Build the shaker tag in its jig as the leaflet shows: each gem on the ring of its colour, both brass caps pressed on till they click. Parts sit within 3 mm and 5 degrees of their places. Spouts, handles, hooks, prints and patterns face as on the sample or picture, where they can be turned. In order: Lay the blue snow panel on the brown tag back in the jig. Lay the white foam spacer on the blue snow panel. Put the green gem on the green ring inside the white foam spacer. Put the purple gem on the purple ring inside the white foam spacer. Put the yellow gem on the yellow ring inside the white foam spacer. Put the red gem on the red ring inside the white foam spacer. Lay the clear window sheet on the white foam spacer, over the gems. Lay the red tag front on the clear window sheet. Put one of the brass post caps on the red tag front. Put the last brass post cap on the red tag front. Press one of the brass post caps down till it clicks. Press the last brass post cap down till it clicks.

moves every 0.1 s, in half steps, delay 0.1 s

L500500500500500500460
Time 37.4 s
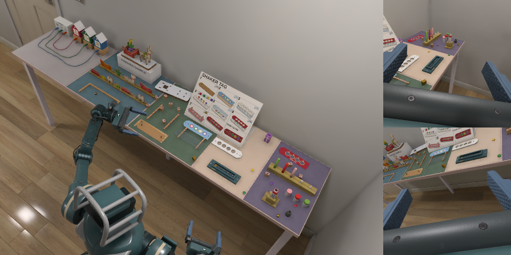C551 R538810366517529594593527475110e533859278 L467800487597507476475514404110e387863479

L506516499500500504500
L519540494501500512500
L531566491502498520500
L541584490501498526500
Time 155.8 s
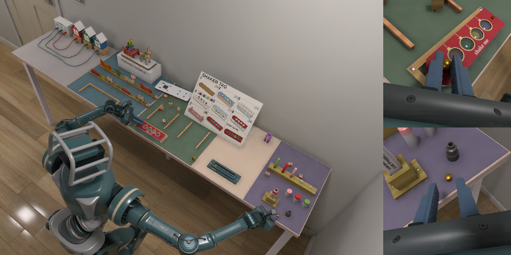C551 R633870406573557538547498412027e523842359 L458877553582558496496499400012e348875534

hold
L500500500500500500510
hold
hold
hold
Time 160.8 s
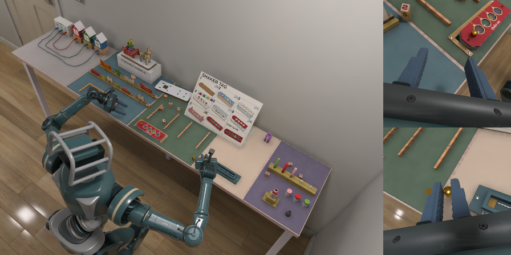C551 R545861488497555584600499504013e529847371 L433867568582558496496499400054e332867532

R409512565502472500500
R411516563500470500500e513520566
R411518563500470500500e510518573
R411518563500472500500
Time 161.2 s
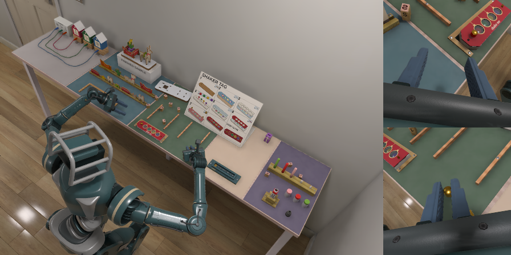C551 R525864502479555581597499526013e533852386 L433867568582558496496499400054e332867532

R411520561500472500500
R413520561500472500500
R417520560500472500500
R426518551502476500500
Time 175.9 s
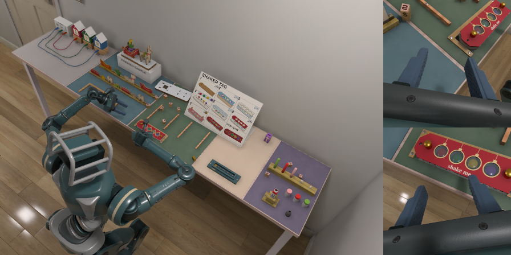C551 R462872529502569572600499498060e521840444 L433867568582558496496499400054e332868532

R466498496526522499500
R470498497522518498500
R476500495518516498500
R484500498512512497500
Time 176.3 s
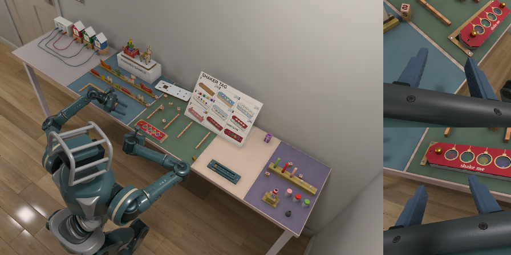C551 R455872528514555582599500483060e516844451 L433867568582558496496499400054e332868532

R490500499508506497500
R496500500504502498500
hold
hold
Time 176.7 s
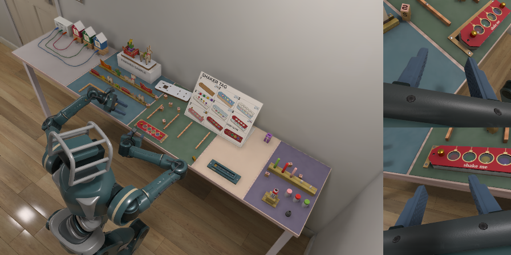C551 R453872527519550585598499479060e512846454 L433867568582558496496499400054e332868532

R500500500
hold
hold
hold
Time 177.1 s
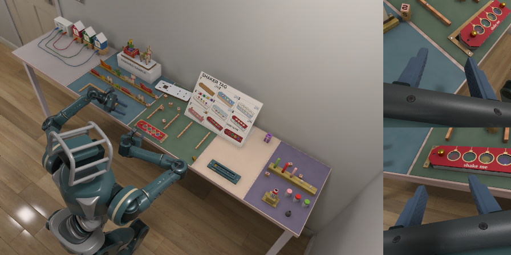C551 R453872527519550584598499479060e512846454 L433867568582558496496499400054e332868532

hold
hold
hold
hold
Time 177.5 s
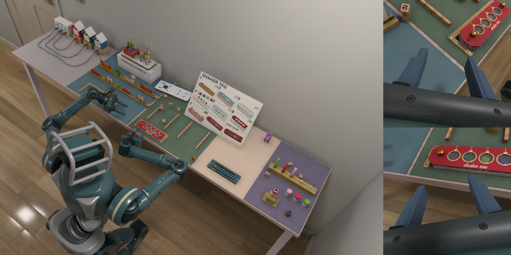C551 R453872527519550584598499479060e512846454 L433867568582558496496499400054e332868532

done
